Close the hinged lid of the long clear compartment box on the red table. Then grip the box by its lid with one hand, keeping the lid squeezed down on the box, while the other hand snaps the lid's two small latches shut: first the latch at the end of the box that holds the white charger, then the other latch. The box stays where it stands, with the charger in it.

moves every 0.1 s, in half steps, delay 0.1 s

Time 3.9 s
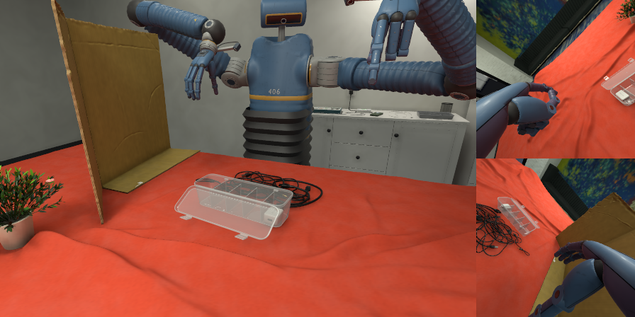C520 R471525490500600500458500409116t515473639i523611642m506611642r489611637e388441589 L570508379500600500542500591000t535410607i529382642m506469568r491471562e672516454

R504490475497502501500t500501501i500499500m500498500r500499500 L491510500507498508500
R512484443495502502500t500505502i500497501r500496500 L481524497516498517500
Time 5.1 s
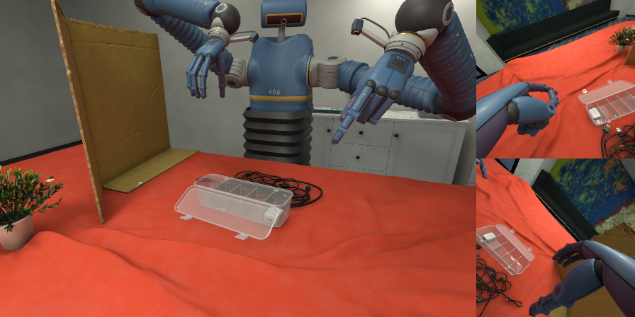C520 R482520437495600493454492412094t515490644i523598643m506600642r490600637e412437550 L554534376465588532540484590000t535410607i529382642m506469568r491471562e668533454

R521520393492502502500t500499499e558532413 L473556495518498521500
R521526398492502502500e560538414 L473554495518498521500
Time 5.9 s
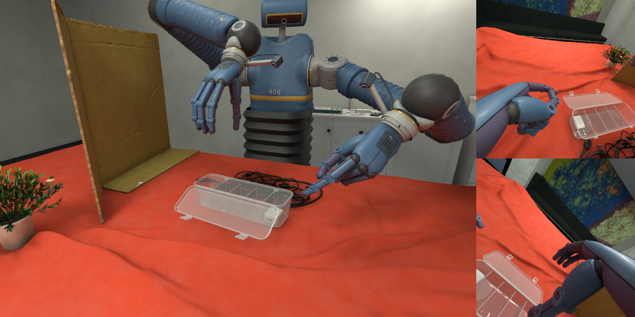C520 R492537394491599486451484414098t515485641i523598642m506598642r490599637e433455518 L542558373440562550543472586000t535410607i529382642m506469568r491471562e663551456

R507576461493504501500 L484548500519498519500
R505556478492502502500e527546467 L493534501517496518500e485538508
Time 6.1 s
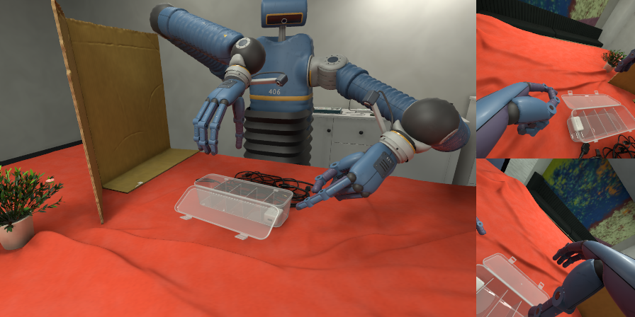C520 R493547387490598485450482415098t515485641i523598642m506598642r490599637e436464512 L540564372435553554544469584000t535410607i529382642m506469568r491471562e661556457

R501528494 L496516503511498513500e492522507
hold
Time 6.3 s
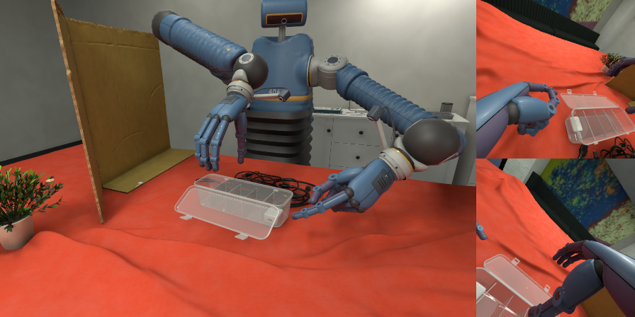C520 R494554384490598483450480416098t515485641i523598642m506598642r490599637e439468509 L539568372431545557546466582000t535410607i529382642m506469568r491471562e660560459

R500496504
L498496504
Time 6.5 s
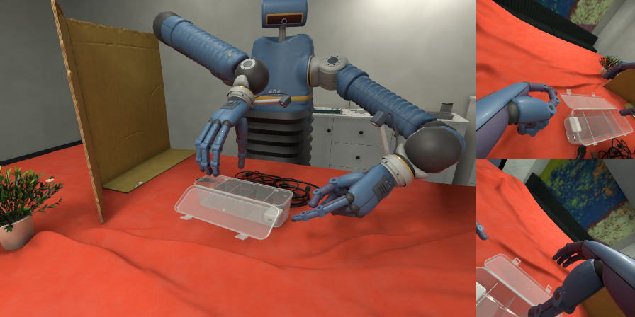C520 R494555384489598482450479416098t515485641i523598642m506598642r490599637e439468509 L539569372430542557546466582000t535410607i529382642m506469568r491471562e660561459

R499498502
hold
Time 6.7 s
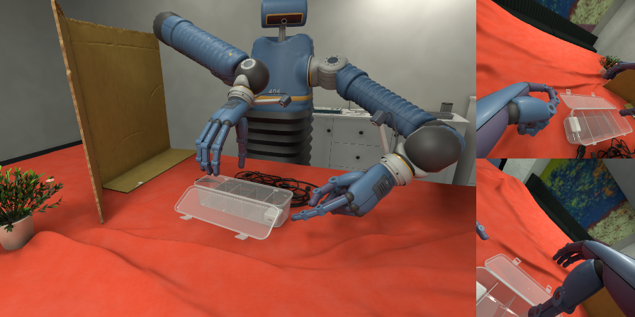C520 R494555384489598482450479416098t515485641i523598642m506598642r490599637e439468508 L539569372430542557546466582000t535410607i529382642m506469568r491471562e660561459

hold
R497492505 L497492505
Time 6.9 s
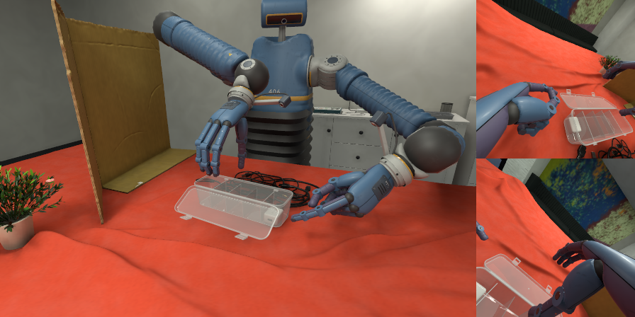C520 R494555384489598482450479416098t515485641i523598642m506598642r490599637e439468508 L538569372430542557546466582000t535410607i529382642m506469568r491471562e660561459

hold
hold
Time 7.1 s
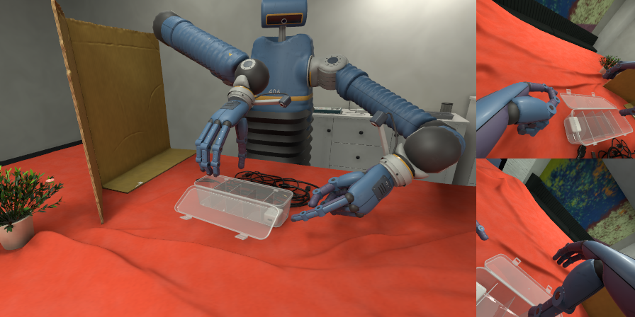C520 R494555384489598482450479416098t515485641i523598642m506598642r490599637e439468509 L538569372430542557546466582000t535410607i529382642m506469568r491471562e660561459

hold
R500494504 L497524510
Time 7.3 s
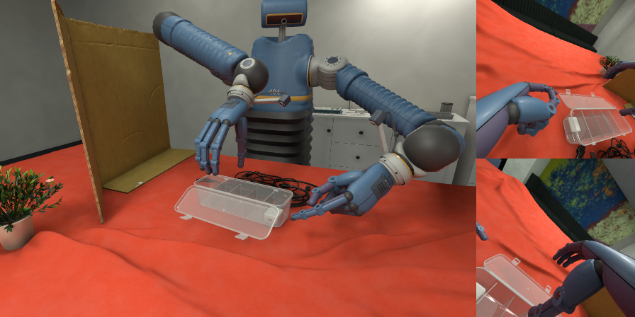C520 R494555384489598482450479416098t515485641i523598642m506598642r490599637e439468509 L538568372430542557546466582000t535410607i529382642m506469568r491471562e660561459

L492550519500498500500
R500492504 L484562521
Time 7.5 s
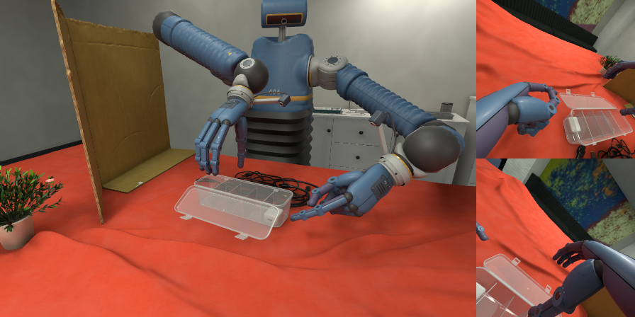C520 R494555384489598482450479416098t515485641i523598642m506598642r490599637e439468509 L538570373430543557546466582000t535410607i529382642m506469568r491472562e660562459

R499492506 L476552519
R499492506 L468534521
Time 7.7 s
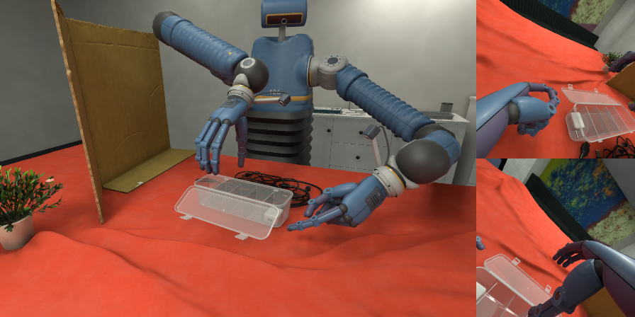C520 R494554384489598482450479416098t515485641i523598642m506598642r490599637e439468509 L537577375429542557546466582000t535410607i529382642m506469568r491471562e660565461

R499492506 L463514526
L460500528
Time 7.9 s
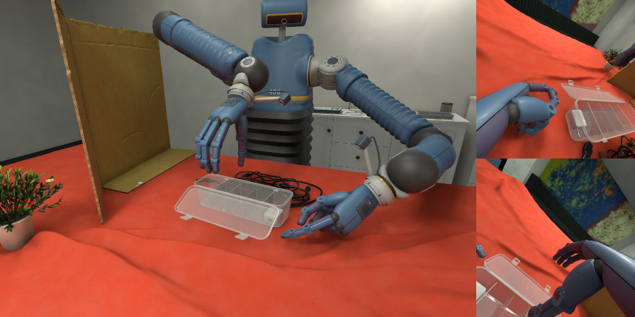C520 R494554385489598482450479416098t515485641i523598642m506598642r490599637e438468509 L534582376429542557546466582000t535410607i529382642m506469568r491471562e659567462

L462494525
R500496504 L471486512
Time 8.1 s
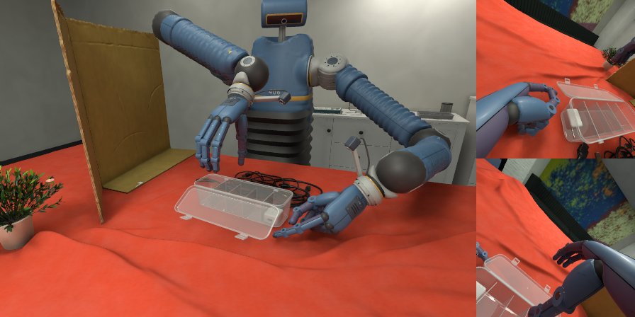C520 R494554385489598482450479416098t515485641i523598642m506598642r490599637e438467509 L529582379429542557546466582000t535410607i529382642m506469568r491471562e658568462

L483474498
L490462490e482484483
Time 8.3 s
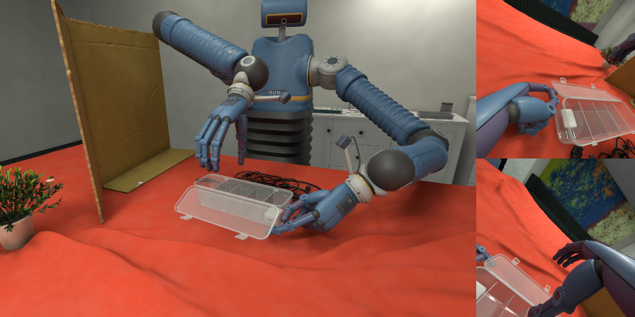C520 R494554385489598482450479416098t515485641i523598642m506598642r490599637e438467509 L526582380429542557546466582000t535410607i529382642m506469568r491471562e656569461

L491454488i501500500e483480482
L494448494
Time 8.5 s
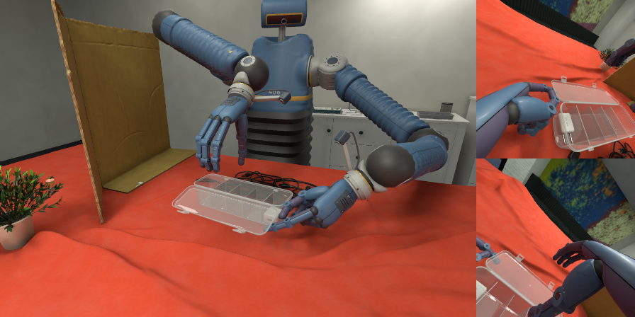C520 R494554385489598482450479416098t515485641i523598642m506598642r490599637e438467509 L525579379429542557546466582000t535410607i529382642m506469568r491471562e655567460

L499446502
L505446512
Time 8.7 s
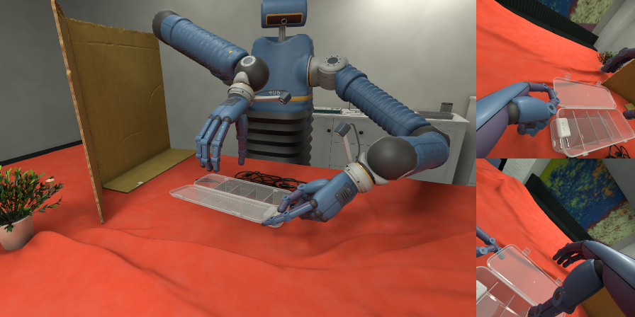C520 R494554385489598482450479416098t515485641i523598642m506598642r490599637e438467509 L524574378429542557546466582000t535410607i529381642m506469568r491472562e655565458

L508450518
L514458525
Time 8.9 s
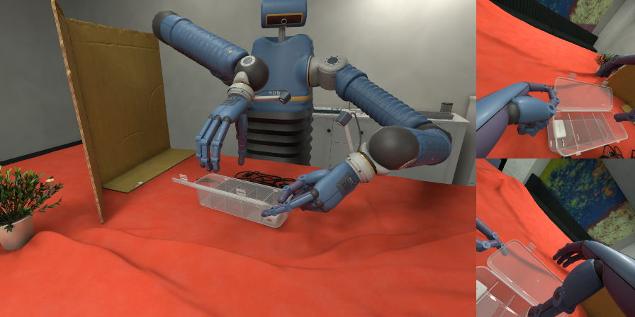C520 R494553385489598482450479416098t515485641i523598642m506598642r490599637e438467509 L525568379429542557546466582000t535410607i530381642m506469568r491472562e655563458

L514462528i500501500
R498496504 L517470532
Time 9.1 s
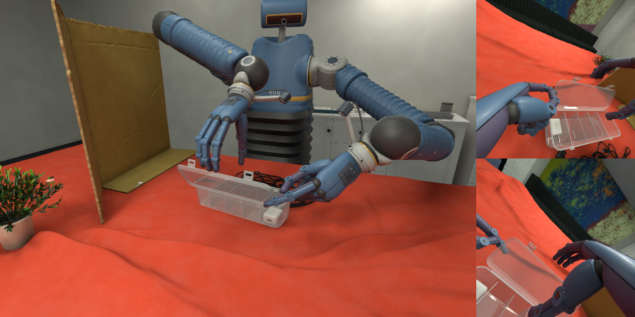C520 R494553385489598482450479416098t515485641i523598642m506598642r490599637e438467509 L526564381429543557545466582000t535410607i530381642m506469568r491471562e658561458

R500496504 L520478531
R503506511 L532484529492500498500
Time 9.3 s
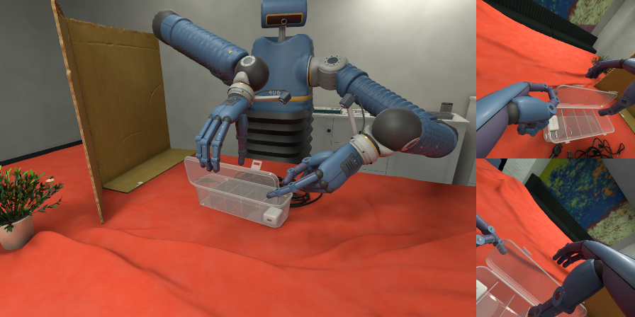C520 R494554385489598482450479416098t515485641i523598642m506598642r490599637e438467509 L528561384429543556545466582000t535410607i530382642m506469568r491472562e661560459

R508516518 L548486526483498493500
R512528525e497532489 L558492531476496489500e568472530
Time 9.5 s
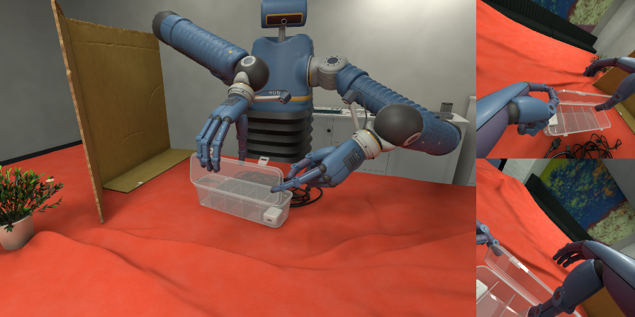C520 R494554386489598482450479416098t515485641i523598642m506598642r490599637e438468509 L531560387430544556545467583000t535410607i530382642m506469568r491472562e665560461

R514534528e488546489 L560502541473496488500i500499500
R513538530e491546488 L553512558471496487500
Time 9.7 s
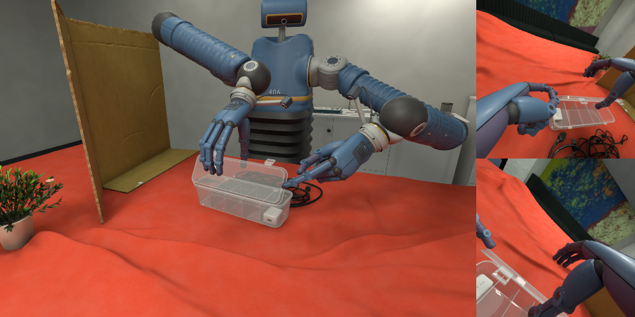C520 R496557388489598482450479416098t515485641i523598642m506598642r490599637e437469509 L537560389430551550543473586000t535410607i530382642m506469568r491471562e673556464

R513540527 L538522573471496487500
R513532523 L523526583471496487500
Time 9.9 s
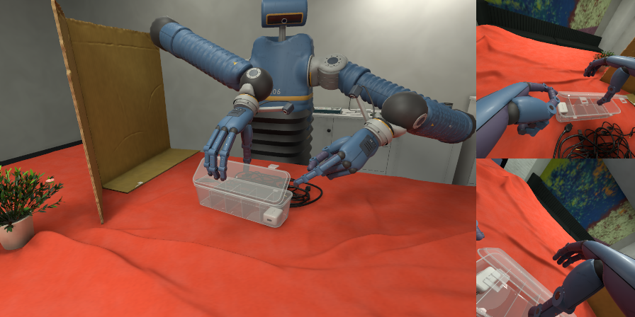C520 R497562391489598482450479416098t515485641i523598642m506598642r490599637e435474509 L543562394432560543540480590000t535410607i530381642m506469568r491471562e682553469

R510524519503500499500 L510530587471496487500
R506514514504500497500 L496532584471496487500
